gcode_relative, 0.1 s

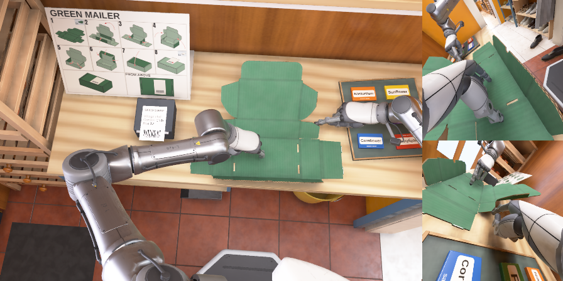R 637 -223 10, 4 29 -96, 16 94 29, 0, tips 27 85 102, 31 119 131, 6 43 73, -11 41 63. L 508 68 17, -4 -1 -100, -8 100 -1, 60, tips 10 2 134, 14 -102 136, 7 -47 79, -11 -44 70. Base. Camera 128 144 1246, 33 3 -94, 7 -100 -1

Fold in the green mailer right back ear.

T1 G91 G1 X-11.6 Y1.2 Z1.2 A-1.0 B-0.5 C-1.7 S0.0
T1 M100 (middle) -0.5 0.2 -1.1
T2 G91 G1 X0.0 Y0.0 Z0.0 A0.0 B0.0 C0.0 S60.3
